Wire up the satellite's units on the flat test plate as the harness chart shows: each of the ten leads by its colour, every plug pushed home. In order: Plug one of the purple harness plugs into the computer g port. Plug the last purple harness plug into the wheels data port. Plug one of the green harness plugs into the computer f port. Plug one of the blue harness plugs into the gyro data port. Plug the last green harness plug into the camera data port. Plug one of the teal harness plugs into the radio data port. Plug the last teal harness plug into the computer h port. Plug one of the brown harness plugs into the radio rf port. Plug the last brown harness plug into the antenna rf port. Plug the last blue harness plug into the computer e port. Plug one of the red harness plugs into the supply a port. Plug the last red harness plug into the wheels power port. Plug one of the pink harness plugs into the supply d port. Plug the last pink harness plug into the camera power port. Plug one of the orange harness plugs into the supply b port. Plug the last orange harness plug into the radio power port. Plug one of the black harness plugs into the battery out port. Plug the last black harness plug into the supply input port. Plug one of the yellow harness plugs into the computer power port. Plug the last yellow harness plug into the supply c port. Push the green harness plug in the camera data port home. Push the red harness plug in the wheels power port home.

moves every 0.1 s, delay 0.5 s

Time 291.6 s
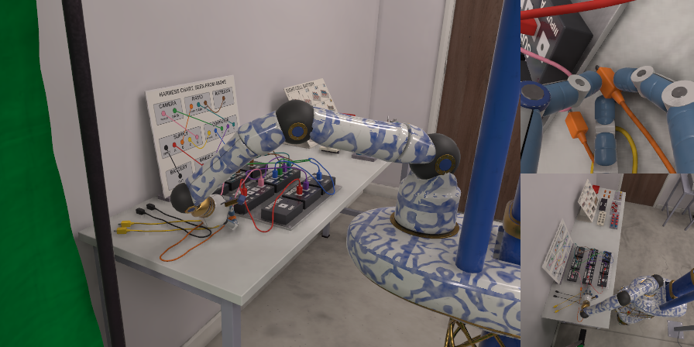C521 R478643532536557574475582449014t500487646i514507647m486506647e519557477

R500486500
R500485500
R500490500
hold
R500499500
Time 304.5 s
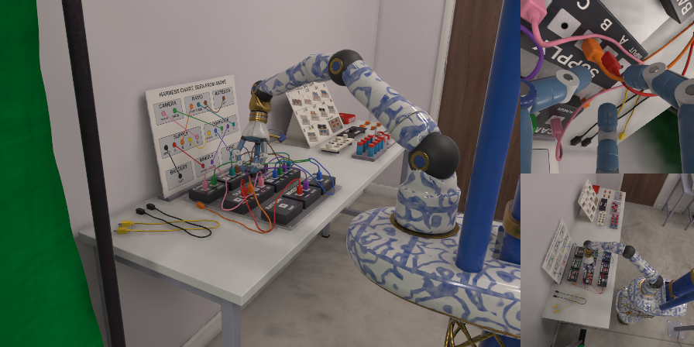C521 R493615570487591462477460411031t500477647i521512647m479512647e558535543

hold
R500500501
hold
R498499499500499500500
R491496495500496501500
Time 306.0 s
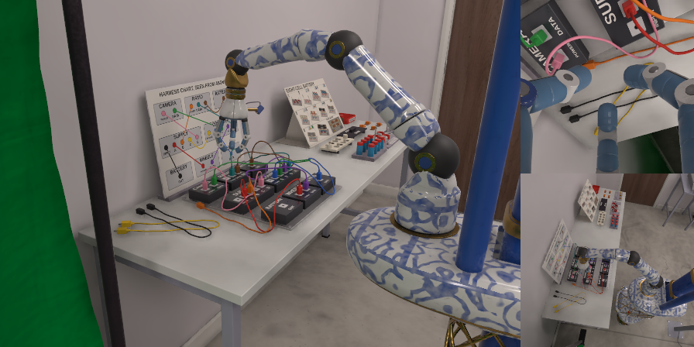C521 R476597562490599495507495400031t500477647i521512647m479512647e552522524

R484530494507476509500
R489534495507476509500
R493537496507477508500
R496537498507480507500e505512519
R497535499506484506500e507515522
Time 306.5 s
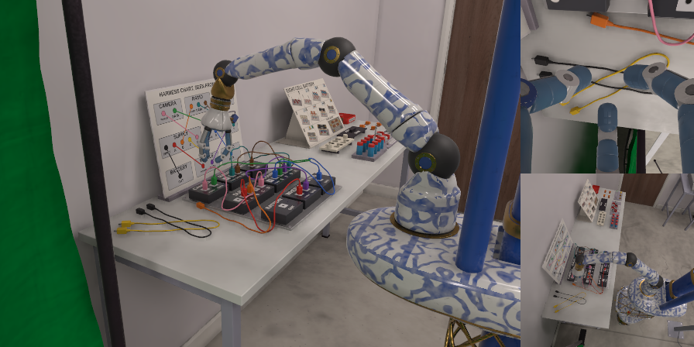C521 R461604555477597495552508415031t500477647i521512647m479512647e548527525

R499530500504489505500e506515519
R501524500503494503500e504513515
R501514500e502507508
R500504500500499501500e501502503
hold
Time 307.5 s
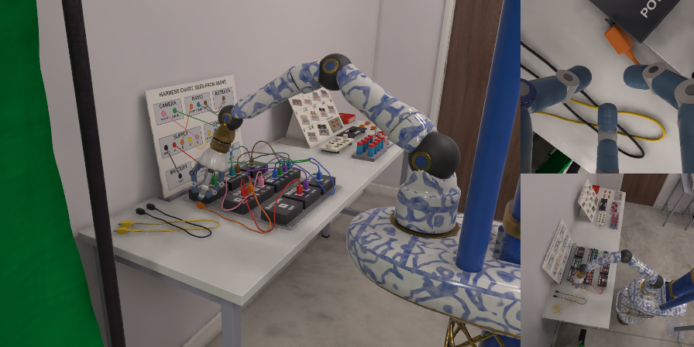C521 R455631553463593495583531453031t500477647i521512647m479512647e550537538

R501515498e501512510
R501514499500501500500e501511509
R500512499e500509506
R500511500e500508505
R500507500e500506504
R500504500e501505504
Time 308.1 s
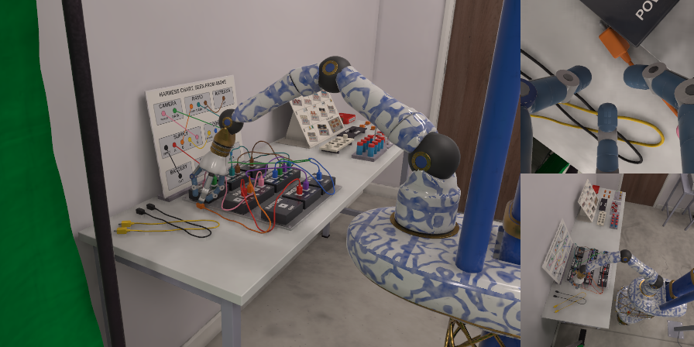C521 R455634552463593495583531453031t500477647i521512647m479512647e550539539

R497502503
R494500504
R490500497
R488500490
R487500487
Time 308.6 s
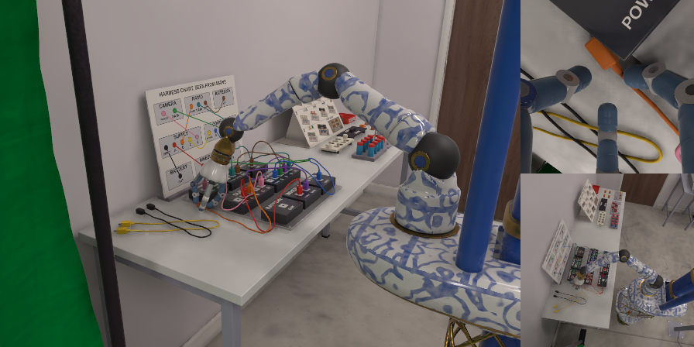C521 R456640552463593495583531453031t500477647i521512647m479512647e550544543

R487500486
R489499488
R492499491
R497498496
R500497500
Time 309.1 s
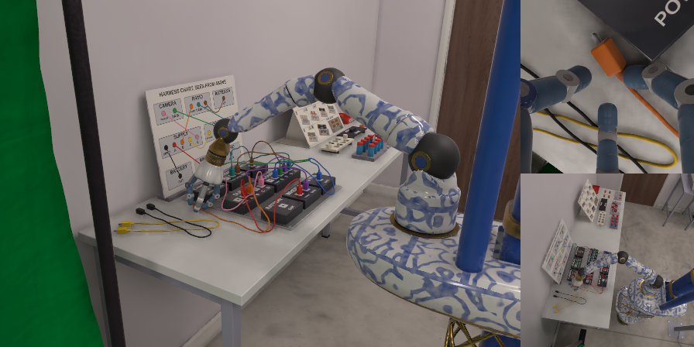C521 R451641550463593495583530453031t500477647i520512647m479512647e547547542

R501492502
R501487501
R501482500
R500479500
R500486500
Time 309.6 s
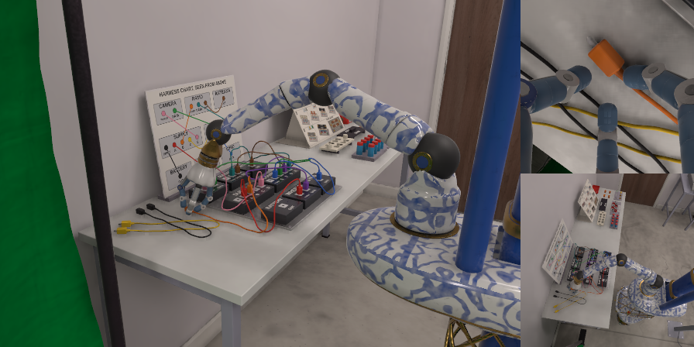C521 R447640546463593495583531453031t500477647i520512647m479512647e543548539

hold
R500500500
hold
R500499500
R502496499502501501500
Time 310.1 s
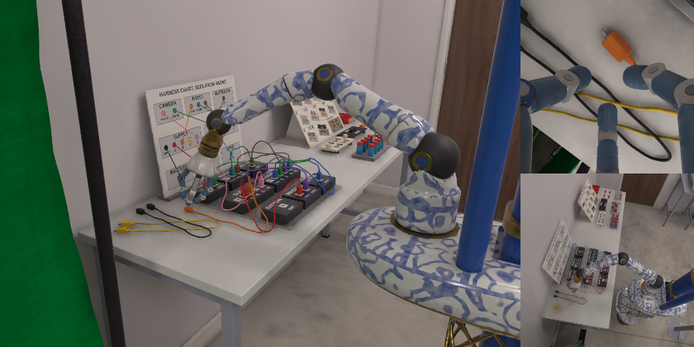C521 R447632546463593495582531453031t500477647i520512647m479512647e545544538

R503493498505503503500
R505494497509505505500
R506498496512507506500
R507501495514508508500
R507501495515509510500
R506500496514508509500
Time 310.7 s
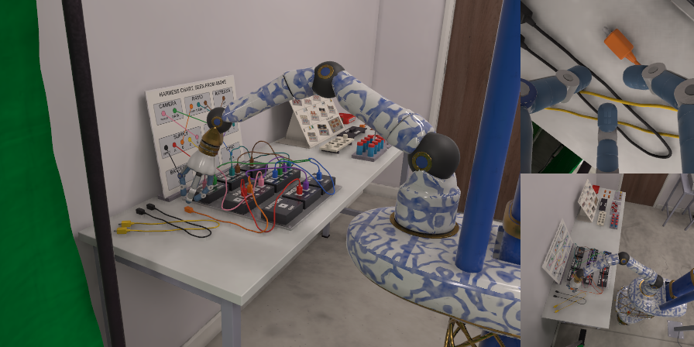C521 R447631546462593496582532453031t500477647i520512647m479512647e546542538

R505500496511507508500
R505501497510506507500
R505500496510506507500
R504498496511506507500
R500499498510504507500
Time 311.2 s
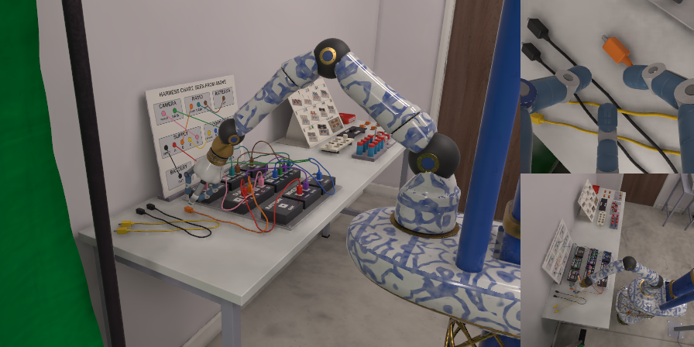C521 R451630545450583524568555452031t500477647i520511647m479512647e544527519

R497505501507503505500
R496507502
hold
hold
hold
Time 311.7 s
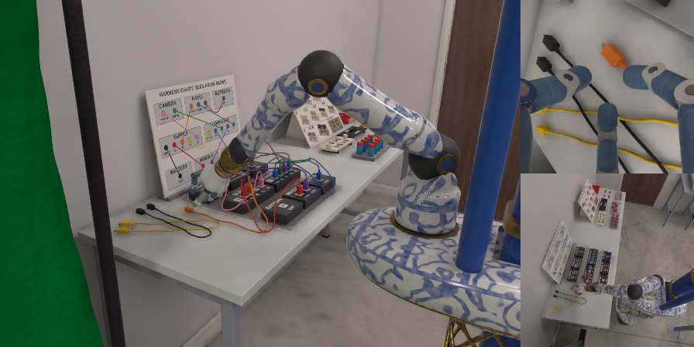C521 R454631544443571542555571456031t500477647i520511647m479512647e532531476

R494506506
R488511512
R488515513
R491515510
R494514506
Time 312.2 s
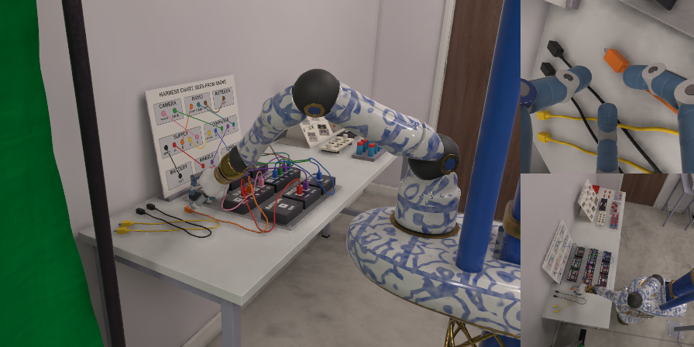C521 R453632544442567546552574458031t500477647i520511647m479512647e529539466

R497511503
R499505501
hold
R500500500
hold
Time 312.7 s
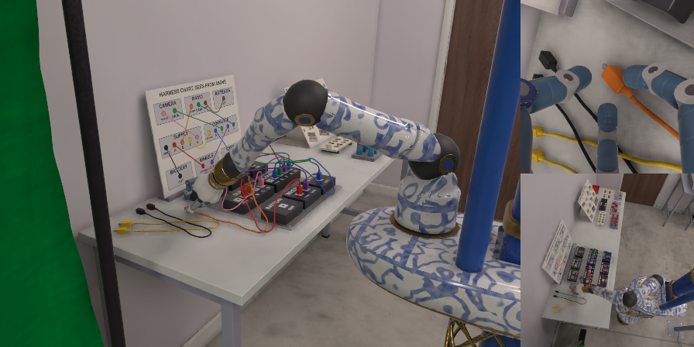C521 R448639550442567547552574458031t500477647i520511647m479512647e524545471

Rt500503500i497499500m502498500
R500501500t500505500i496498500m504497500
R500502500t500505500i496498500
R500502500t500505500i496497500m504498500
Rt500505500i496497500m504498500
R500502500t500505500i495498500m504498500
Rt500505500i495498500m504498500
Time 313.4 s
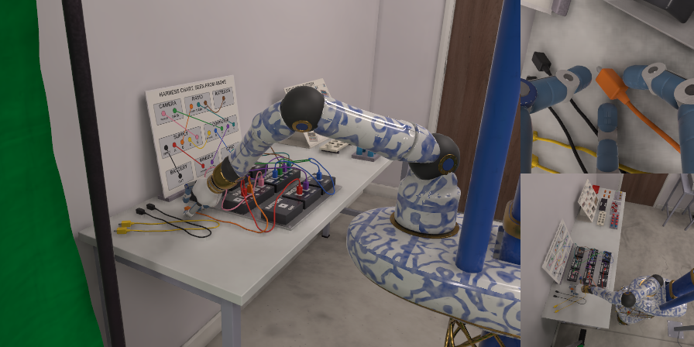C521 R447641550442567547552574458030t500477647i520511647m480512647e523549471

Rt500501499i498500499m502500499
Rt500503498i494498497m506498497
Rt500505496i490496494m510496494
Rt500506497i489495494m511495494
R500497500
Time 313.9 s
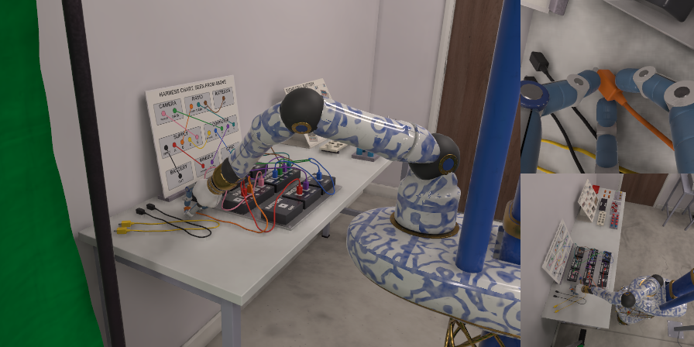C521 R447642550442567547552574458015t500486647i514507647m485508647e523550471

R500494500
R501491501t500503499
R501488501
R500486500i489497495
R500485500m511497495
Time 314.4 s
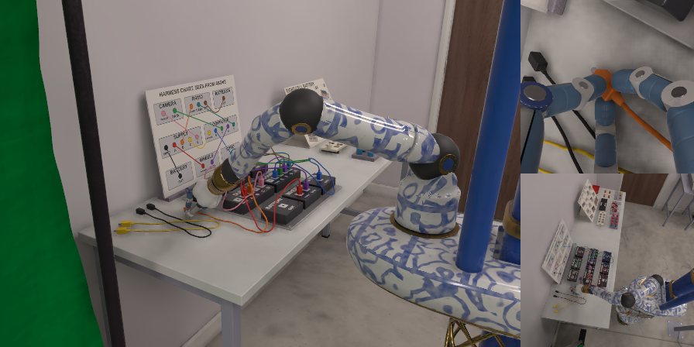C521 R447643550442567547552574458010t500490644i513505646m486506645e523550471

R500490500
hold
R500500500
hold
R500498500500501500500t500504498i486496493m513496494
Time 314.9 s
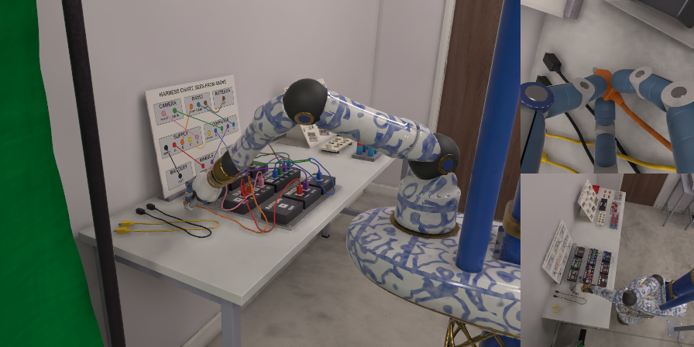C521 R447637550442567547552574458009t500491644i513505646m486505645e524545472

R500488500497502501500t500510494i480492488m520492489
R501477501493504503500i479491487m521492488
R502469504489508505500
R502466505486510507500
R503464507482512508500i478492487
R505465509480514508500
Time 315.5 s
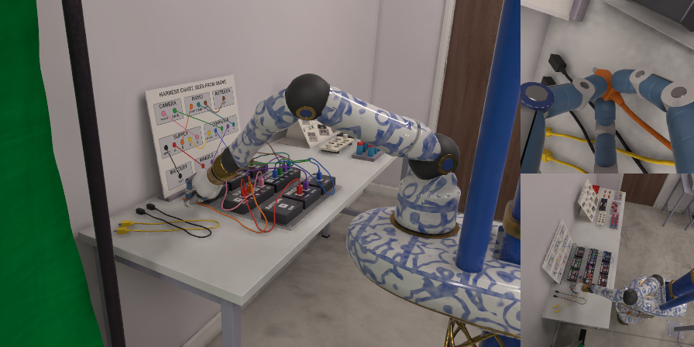C521 R447635550442567547552574458009t500491644i513505646m486506645e525542473

R506465513479515508500m521492488
R508469515478515507500
R509473518478515507500
R510478519479515507500m522493487
R510482520479515506500t500508496i478493486
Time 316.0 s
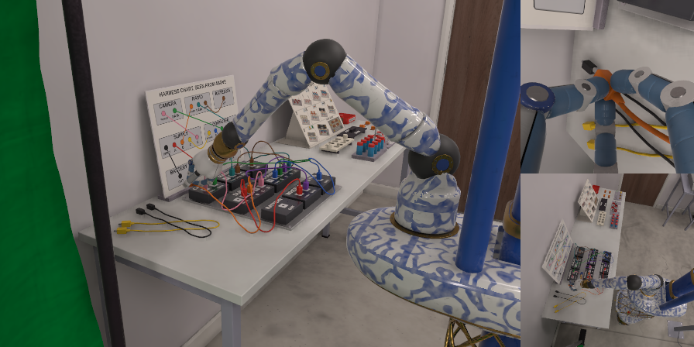C521 R448622551442570542539569439007t500493643i512505646m487505645e537524492

R511486522478515506500
R512490524478516505500
R513493525478516504500
R512496525479516504500t500507496i477493486
R513498526479516503500
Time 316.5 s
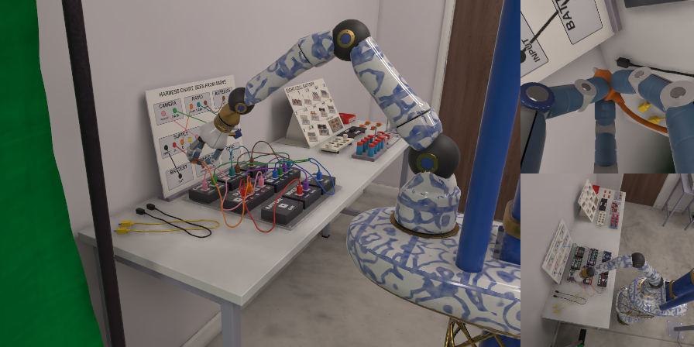C521 R451605558443576531509543410007t500493643i512505645m487505645e555516518

R513500526479517502500
R513502526479517502500
R512504525480517502500
R513505526480517501500i477494486m523494487
R513508526480517500500
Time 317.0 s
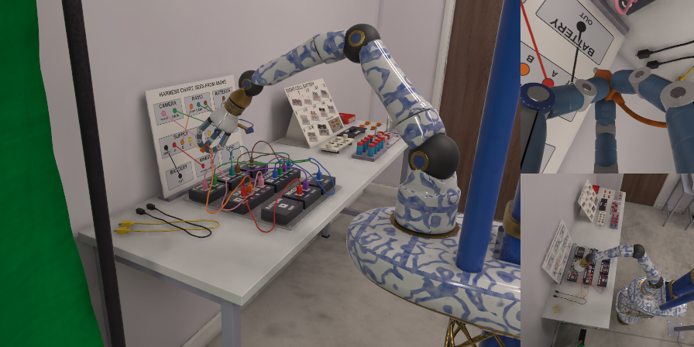C521 R458599572443580516474501403007t500493643i512505645m487506645e564519532

R513513525480517499500
R512518525480517499500
R511523522480517499500m523493486
R509529518481516498500
R507532514483515497500t500506497
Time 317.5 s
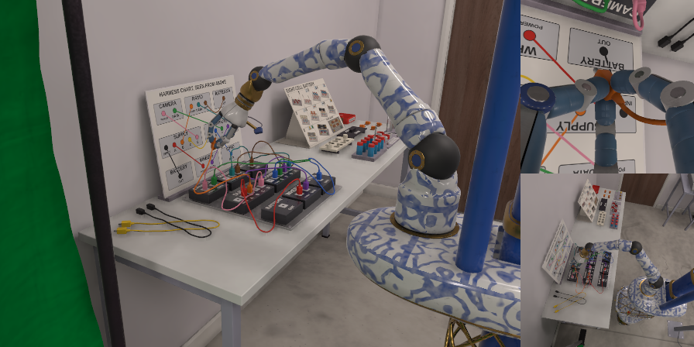C521 R464600584443582504448468420007t500493643i512505645m487506645e568527543

R504532509486512498500
R502530504490509498500
R501524501495505499500i476494486
R500519500
R500510500500501500500t500510494i479490487m520490488
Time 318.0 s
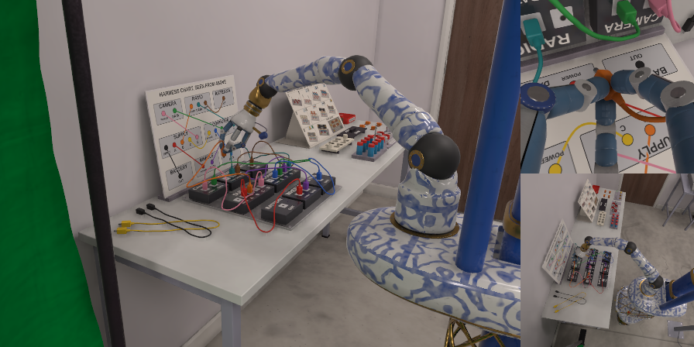C521 R471611597445583489426445462007t500493643i512505646m487506645e566541552

R500503500
hold
R500500500
R500500500
hold
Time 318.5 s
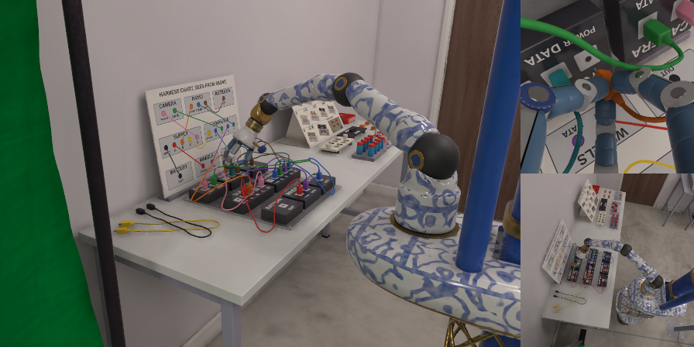C521 R472625600445582484420443482007t500493643i512505646m487506645e564552556

hold
hold
R500501500500496501500
R501501500501493503500
R501502501501492503500
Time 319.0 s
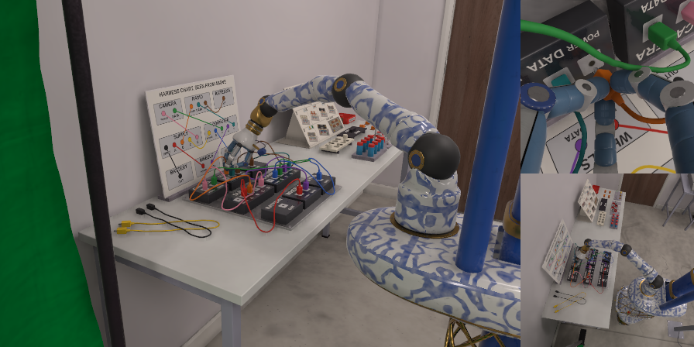C521 R472626600445582484420443482006t500493643i512505645m487505645e564552556

R501502500501492503500
R500503500
R500503500
R500503500
R500503500
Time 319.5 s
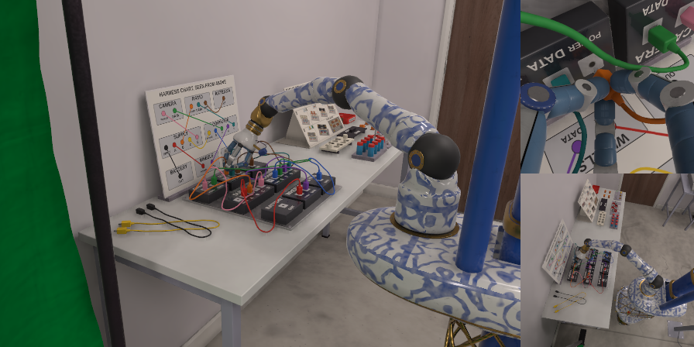C521 R472627600445581482422442478006t500493643i512505646m487505645e564554557

R500504500
R500505500
R500507500
R500508500
R500509500
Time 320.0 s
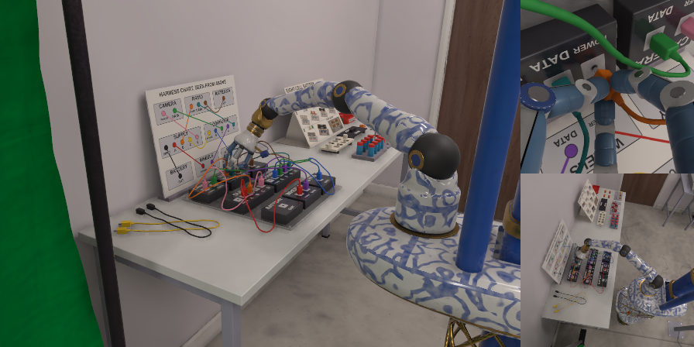C521 R472628600444580479425440472006t500493643i512505646m487505645e564557558

R500510500
hold
hold
hold
R500503500t500506496i482491489m518491489
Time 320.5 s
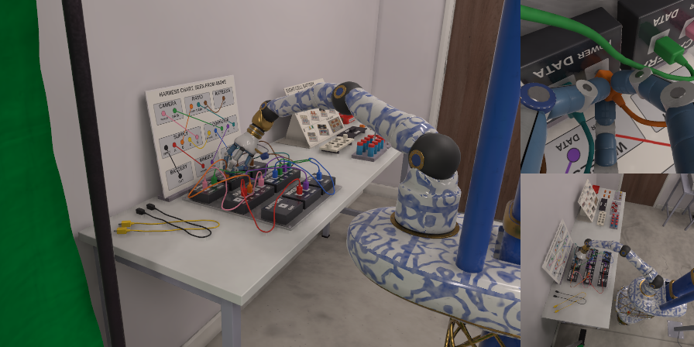C521 R472630600443580479425440472006t500494643i512505646m487506645e564558558

R501501500t500497500i492497495m508497495
R501501500t500486503i504504500m497504500
R501500500t500483504i508506501m493506501
Rt500486503i509507501m493506501
R500499500i508505501m494505501
R500498500t500496501i506504501m498502501
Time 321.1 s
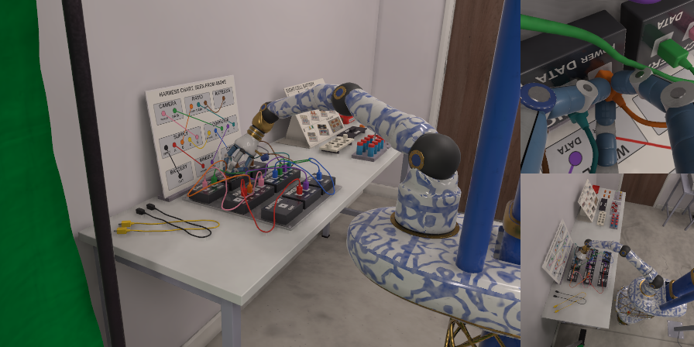C521 R472631600443580479426439472006t500494643i512506646m487506645e564559558

R500497500
R500495500t500497501m501499500
R499491500t500499501
R499487500i499500500
R500484499500499499500t500501500
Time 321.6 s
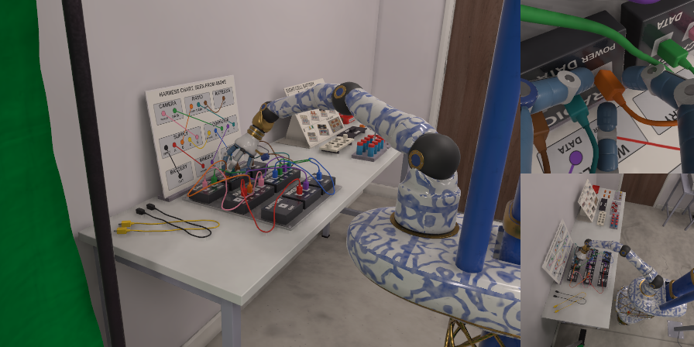C521 R473631600444580479425440472028t500479645i519511646m480511646e564559558

R502480498502499496500i498500500
R503476497503500492500i498499500
R505471496504500489500
R506467495505500487500
R506465494506500485500i499499500
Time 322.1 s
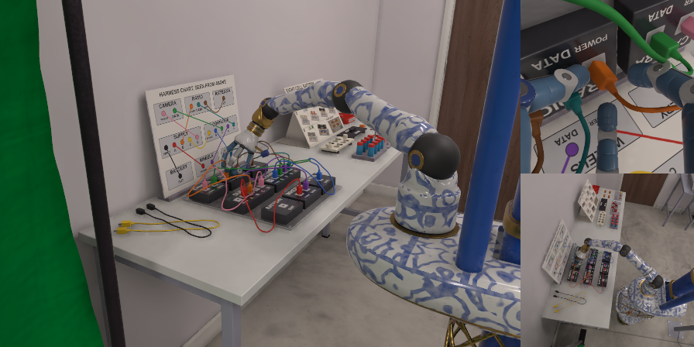C521 R473627600444580479425440472034t500475647i523513647m480512647e564557558

R506465494506500485500
R505470495505500487500
R504476496503500489500
R502486498502500493500
hold
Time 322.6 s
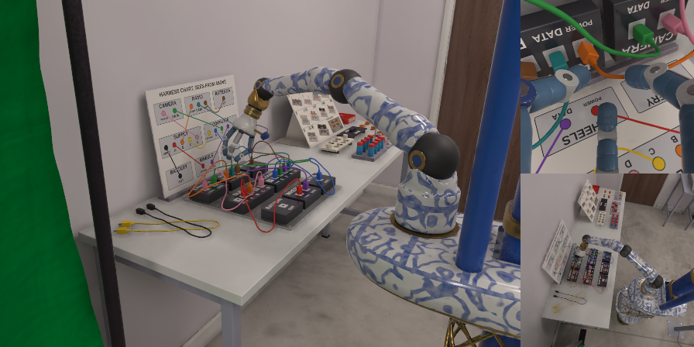C521 R475613598457589483417454468032t500476647i521513647m480512647e560548552

R501500499
hold
hold
R493497493501497501500
R484493486504493503500
